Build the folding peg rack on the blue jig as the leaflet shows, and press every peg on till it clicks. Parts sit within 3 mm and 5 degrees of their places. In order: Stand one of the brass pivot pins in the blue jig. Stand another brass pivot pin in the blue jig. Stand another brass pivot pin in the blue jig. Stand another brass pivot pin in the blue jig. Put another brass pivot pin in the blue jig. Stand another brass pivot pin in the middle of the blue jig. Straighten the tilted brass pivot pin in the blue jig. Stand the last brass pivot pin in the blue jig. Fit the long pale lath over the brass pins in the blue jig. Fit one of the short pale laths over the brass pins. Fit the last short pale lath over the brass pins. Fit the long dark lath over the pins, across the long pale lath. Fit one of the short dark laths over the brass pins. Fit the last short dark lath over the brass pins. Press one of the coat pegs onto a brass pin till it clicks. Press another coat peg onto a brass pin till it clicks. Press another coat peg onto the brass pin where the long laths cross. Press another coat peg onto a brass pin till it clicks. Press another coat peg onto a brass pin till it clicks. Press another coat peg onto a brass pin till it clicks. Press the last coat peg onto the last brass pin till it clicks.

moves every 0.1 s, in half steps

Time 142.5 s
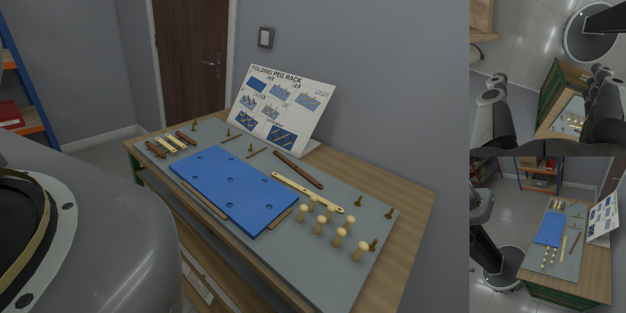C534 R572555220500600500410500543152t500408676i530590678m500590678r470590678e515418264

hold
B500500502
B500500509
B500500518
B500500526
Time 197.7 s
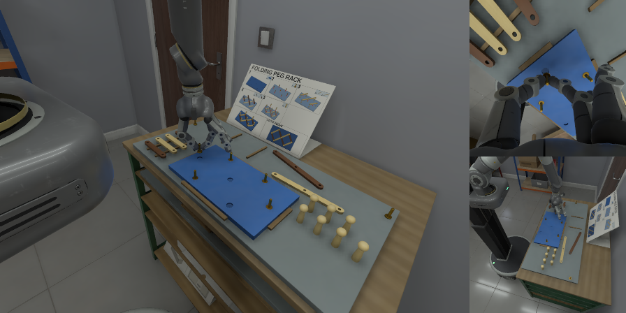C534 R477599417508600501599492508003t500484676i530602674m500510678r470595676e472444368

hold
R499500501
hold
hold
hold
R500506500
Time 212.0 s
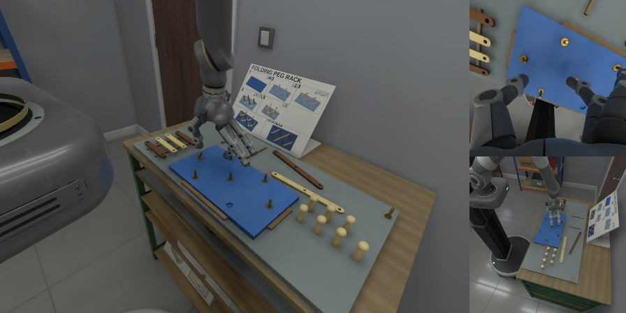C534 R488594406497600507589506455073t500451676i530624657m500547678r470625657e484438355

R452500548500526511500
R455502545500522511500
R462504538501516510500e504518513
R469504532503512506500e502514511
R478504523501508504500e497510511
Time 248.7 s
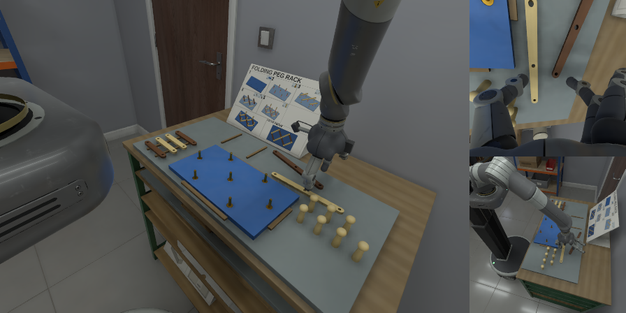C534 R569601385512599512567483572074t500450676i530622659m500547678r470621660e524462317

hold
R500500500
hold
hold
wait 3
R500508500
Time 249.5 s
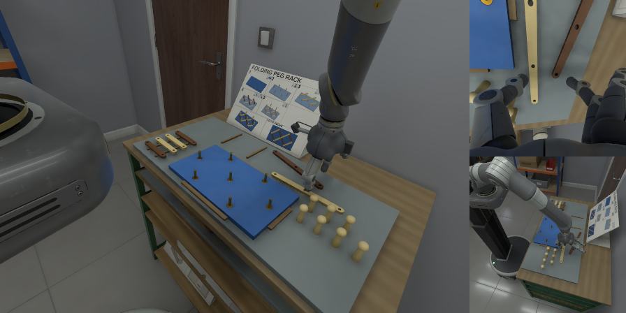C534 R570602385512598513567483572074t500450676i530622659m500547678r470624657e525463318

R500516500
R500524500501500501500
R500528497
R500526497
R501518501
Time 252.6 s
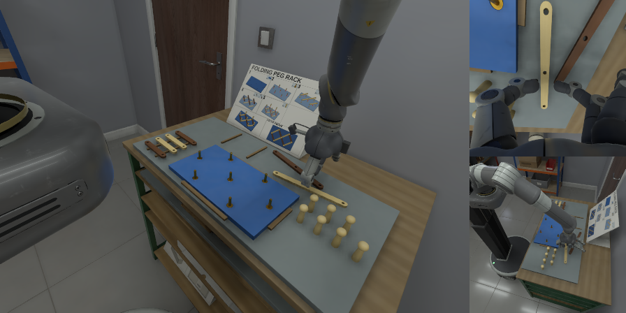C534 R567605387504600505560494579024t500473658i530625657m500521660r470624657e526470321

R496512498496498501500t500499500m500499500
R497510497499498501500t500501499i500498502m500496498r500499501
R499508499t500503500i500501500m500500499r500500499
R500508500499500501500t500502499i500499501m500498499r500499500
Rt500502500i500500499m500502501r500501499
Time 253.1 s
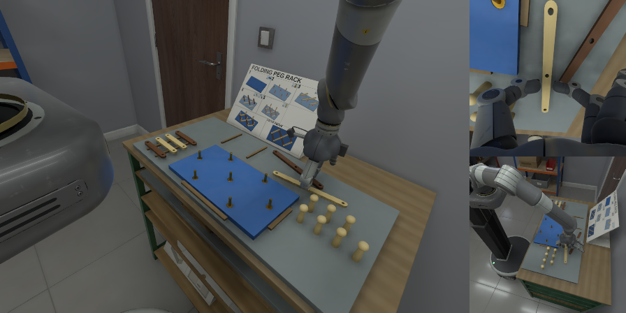C534 R566608386502600503559496580020t500476658i530625657m500519659r470623658e527472323

hold
Ri500504496
Ri500505496
hold
hold
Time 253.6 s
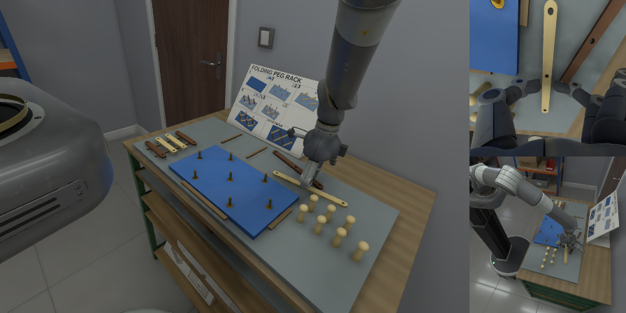C534 R566608387502600503559496580020t500477658i530624658m500520660r470625657e527472323

Ri500501499
hold
hold
R499508501
R499516501
R500522500
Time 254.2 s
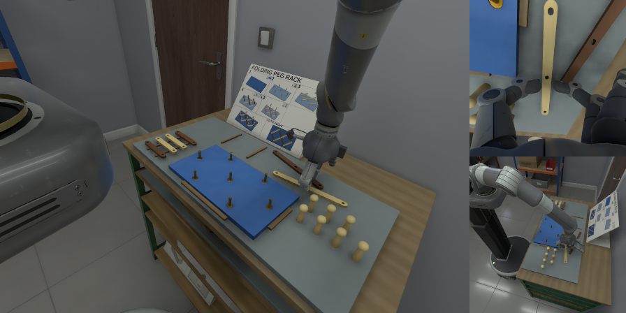C534 R566609387502600503559496580020t500477658i530625657m500520660r470625657e527473323

R500526500
R500524500
R500516500
R499508499
hold
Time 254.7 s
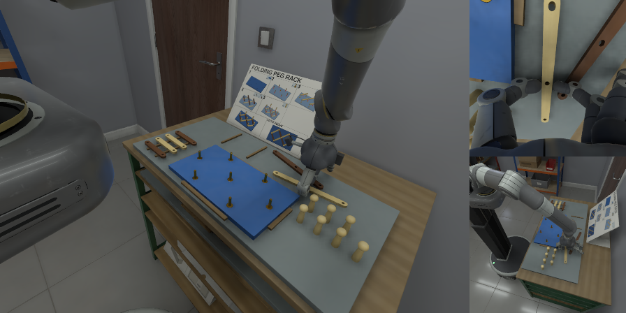C534 R566615387502600503559497580020t500477658i530625657m500520660r470625657e527477325

hold
Rt500504500m500496500
Rt500505500m500495500
Rt500505500m500495500
Rt500504500m500495500
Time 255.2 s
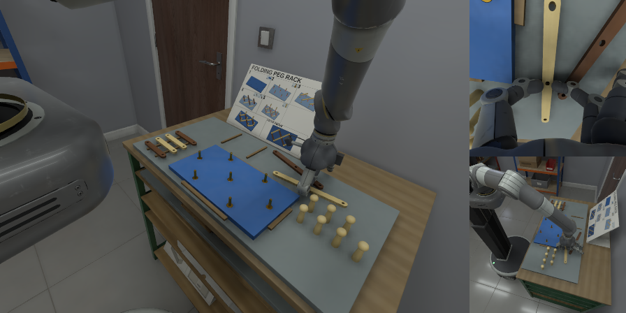C534 R566615387502600503559496580013t500481658i530625657m500517660r470625657e527477324

Rt500500499m500498499
Rt500501498i500497503m500495497r500496504
Ri500495504r500493506
Rt500504498i500495505m500494497
Ri500494504m500494497r500495504
Rt500505498i500492506m500493497r500494505
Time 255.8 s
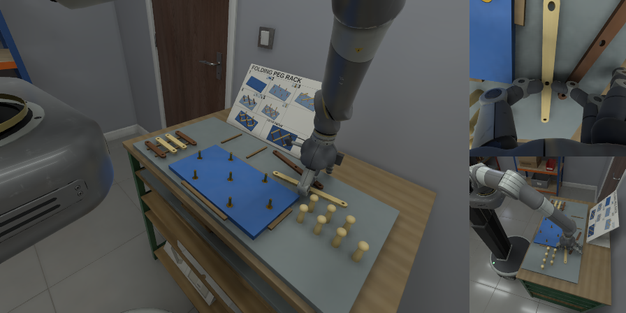C534 R566615387502600503559496580013t500480658i530618662m500516660r470618663e527477324

Ri500492506m500492497r500493505
Rt500506497i500492505m500491496
Ri500492505m500490495
Rt500507497i500492505m500489495r500495503
R500498500i500492505m500489494r500493504
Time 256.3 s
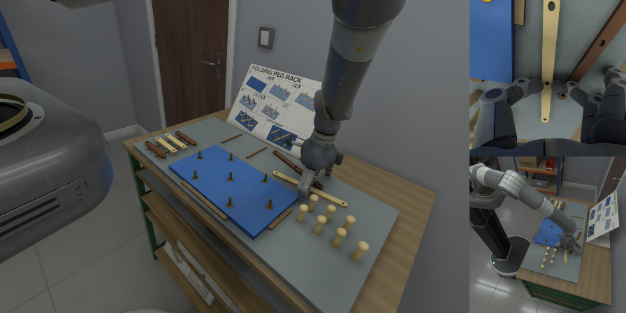C534 R566615387502600503559496580012t500480658i530606670m500516660r470610668e527477324

R500496500t500508496i500492504m500488494r500492505
R500494500r500492504
R500492500i500494503r500493504
R500484500i500495502r500494503
R499474501i500496502r500495502
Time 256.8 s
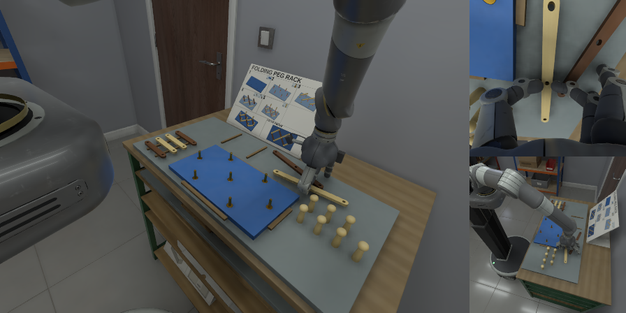C534 R566613387502600503559496580012t500480658i530597675m500516660r470599675e527475324

R493456501500496500500e495468486
R486440500500492500500e492456480
R466434499500484500500
R443438498499474501500
R421454500499470501500
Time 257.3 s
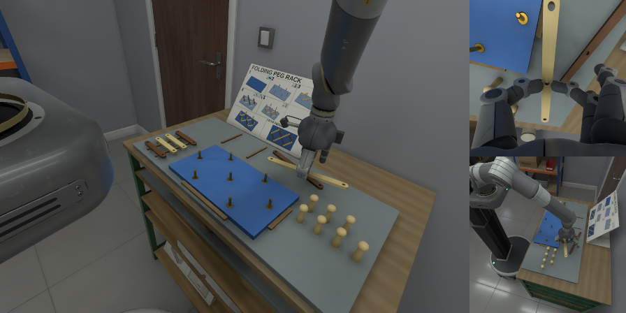C534 R558597387502600503549496587012t500480658i530595676m500516660r470595676e523461320

R404472500499468501500
R397488498497470503500
R395496500497472503500e480470511
R395500500499472501500e480474514
R397502498499474501500e477474519
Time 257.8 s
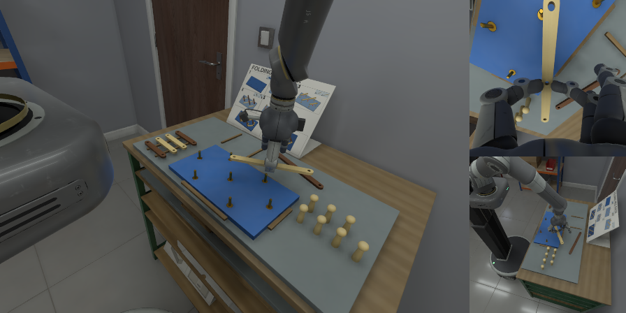C534 R530594386501600503522497598012t500480658i530595676m500516660r470595676e517449322

R398504497499474501500e477478528
R405508498497474500500e478484529
R421516500499480501500e483494532
R438520501499488501500e486502532
R463522499
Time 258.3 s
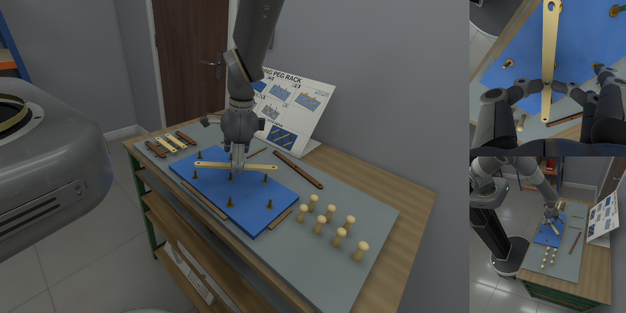C534 R506597386501600501501499600012t500480658i530595676m500516660r470595676e511446330

R483522499499498501500
R494512500
hold
hold
hold
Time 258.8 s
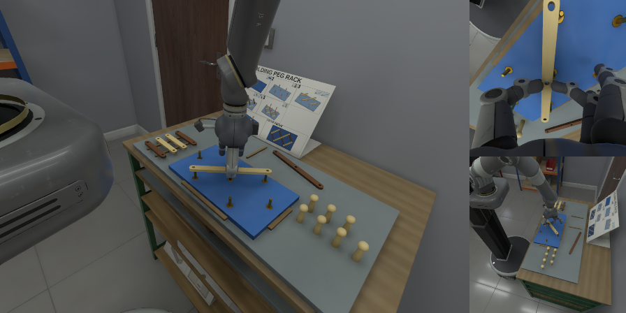C534 R504600386500600501500499600012t500480658i530595676m500516660r470595676e511447333

hold
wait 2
R500506508503500500500
R501510516
R502512517503500500500
R502512514
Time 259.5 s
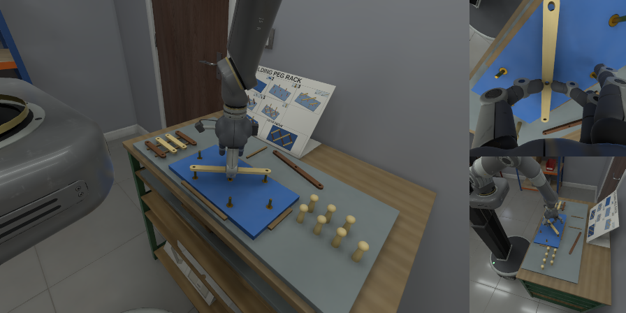C534 R504602389500600502500498600012t500480658i530595676m500516660r470595676e511449334

R503510509
R503508503
R500508500
R500508500
R499506501
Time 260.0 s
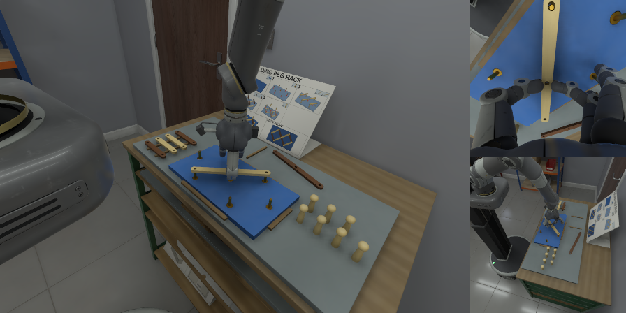C534 R504604390500600503500497600012t500480658i530595676m500516660r470595676e512452336

hold
hold
hold
R500506500503500500500
R499514499506500500500
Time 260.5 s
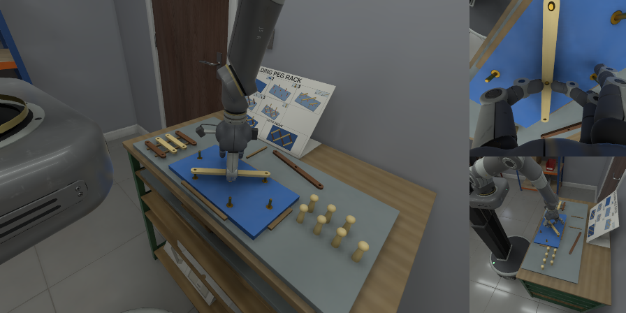C534 R504606390500600504501496600012t500480658i530595676m500516660r470595676e512452336

R500518497508500500500
R501520499508500500500t500506497m500491496r500499500
R499518499508500500500t500502499m500497499r500499500
R499514499t500499500m500501500r500501500
R500508500t500497500m500502500r500501500
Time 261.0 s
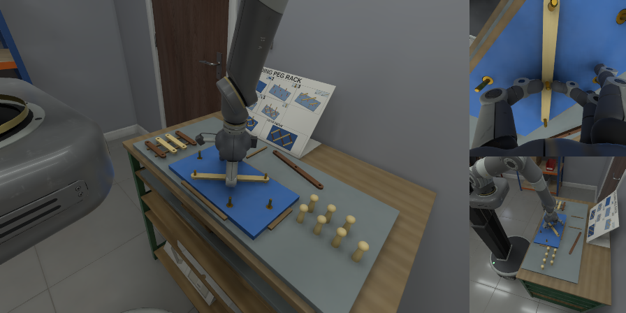C534 R504610390500599510501490599013t500480658i530595676m500516660r470595676e512454338

Rt500496500m500504500
R500500500t500497500i500510495m500504500r500509495
Ri500517491r500519489
R500498500i500517490r500520488
R500488500i500516489r500518488
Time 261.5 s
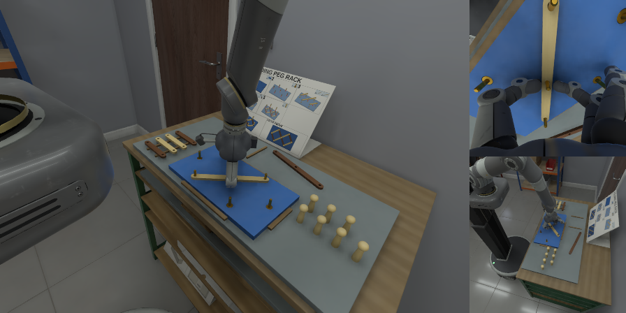C534 R504610390500599510501490599020t500477658i530612667m500520660r470614665e512454338

R500476500t500497500i500513490m500504500r500511492
R500472500t500489501i500510492m500512500r500507494
R499474501t500484505i500506495m500520509r500504497
R496476504t500481514m500519516
R494478505500498500500t500473516m500524514
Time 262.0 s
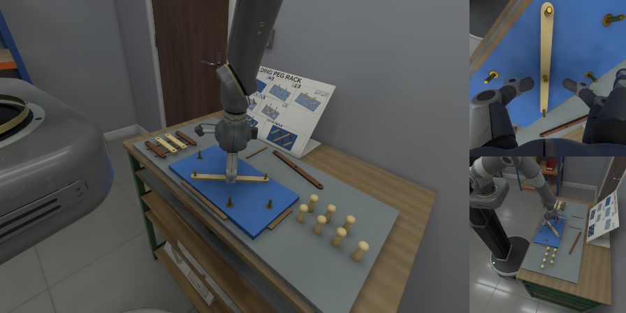C534 R504603391500599510500490599060t500459667i530624658m500542673r470624657e511449335

R491480508500496500500t500470512i500501499m500527508
R488484511500494500500t500470505m500528503
R482486519500494500500t500473502m500528501
R477486525500492500500t500480500m500519500
R474490527497490500500t500488499e497504514
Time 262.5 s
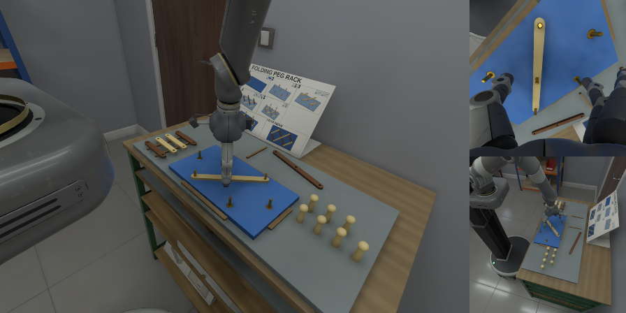C534 R499599395499599510494490599140t500418677i530625657m500582679r470624657e509447335

R472492529497490500500t500493499e498508516
R471496530500488500500
R466498532500486500500t500498500
R465498533497484500500
R466498534497484500500
